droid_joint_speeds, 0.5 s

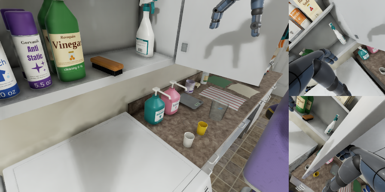R joints 164 -15 -88 30 -65 115 -129, 282 55 1664, 0 0 -100, 100 0 0, 83, tips 17 -11 104, 26 92 107, 7 92 107. L joints -3 133 57 77 118 -99 25, 345 365 1620, 6 -2 -100, -100 -3 -6, 83, tips 17 11 104, 26 -92 107, 7 -92 107. Torso joints 492. Camera 179 836 1670, 61 -60 -52, -68 -73 5

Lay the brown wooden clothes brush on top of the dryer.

[0.00, 0.02, 0.00, 0.02, 0.00, 0.00, 0.01, 0.00, 0.000, 0.000, 0.000, 0.000, 0.000, 0.000, 0.000, 0.000, 0.000, 0.29, -0.73, -0.17, 0.83, -0.57, 0.46, 0.51, 0.00, 0.000, 0.000, 0.000, 0.000, 0.000, 0.000, 0.000, 0.000, 0.000, 0.000]
